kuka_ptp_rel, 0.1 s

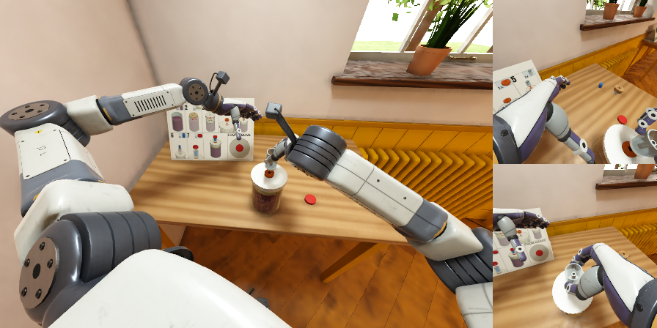R joints 73 1 -69 109 35 -90 107, 463 198 253, 3 59 -81, 100 -4 1, 32, tips 16 22 124, 24 68 125, 7 70 125, -11 43 56, -22 42 51. L joints 127 84 -123 108 106 -41 40, 543 331 260, 8 -63 -77, -99 -13 0, 96, tips 15 31 112, 21 -125 112, 4 -125 113, -12 -126 110, -29 -121 89. Torso joints 662. Base. Head 36 44. Camera 117 47 577, 58 42 -70, 58 -81 0

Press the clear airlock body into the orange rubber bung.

R: PTP_REL {A1 0.19, A2 -0.12, A3 -0.06, A4 -0.17, A5 0.02, A6 -0.14, A7 -0.16}
R: GRIP(16.9)
L: PTP_REL {A1 0.01, A2 -0.04, A3 0.00, A4 0.04, A5 -0.08, A6 0.01, A7 0.11}
